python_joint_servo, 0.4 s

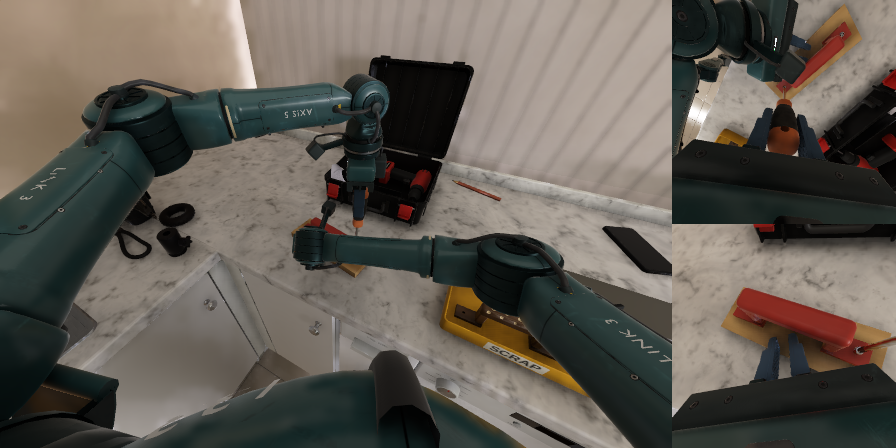R joints 71 -7 -100 72 -149 71 89, 530 136 34, 67 9 -74, 11 -99 -2, 14. L joints 97 17 -93 77 -82 90 156, 517 49 192, 0 -2 -100, 99 11 0, 32. Torso joints 492. Base. Head 11 43. Camera 109 16 515, 72 15 -68, 20 -98 0
right.servo_j([1.245, -0.130, -1.745, 1.263, -2.607, 1.243, 1.556])
right.gripper.move(0.014)
left.servo_j([1.698, 0.303, -1.626, 1.345, -1.439, 1.562, 2.718])
left.gripper.move(0.032)
torso.move(0.492)
base.move(0.000, 0.000, 0.000)
head.move(0.200, 0.749)

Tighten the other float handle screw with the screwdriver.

right.servo_j([1.235, -0.132, -1.748, 1.248, -2.600, 1.230, 1.551])
left.servo_j([1.673, 0.299, -1.609, 1.333, -1.448, 1.575, 1.736])
left.gripper.move(0.000)
torso.move(0.493)
